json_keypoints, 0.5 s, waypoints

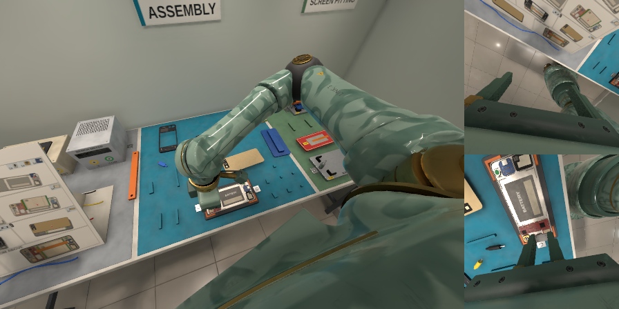R 335 -92 878, 1 1 -100, -95 31 0, 23. L 360 346 1099, 1 0 -100, 0 -100 0, 110. Base. Camera 145 -42 1327, 52 -35 -78, -55 -83 0
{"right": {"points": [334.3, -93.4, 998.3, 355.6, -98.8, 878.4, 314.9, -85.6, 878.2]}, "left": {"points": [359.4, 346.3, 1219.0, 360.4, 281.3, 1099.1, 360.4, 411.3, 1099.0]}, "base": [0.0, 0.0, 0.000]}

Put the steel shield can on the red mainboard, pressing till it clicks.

{"right": {"points": [328.0, -104.3, 978.3, 338.0, -106.5, 858.3, 318.4, -101.3, 858.3]}, "left": {"points": [359.5, 346.7, 1218.9, 360.5, 281.7, 1098.8, 360.5, 411.7, 1098.9]}}
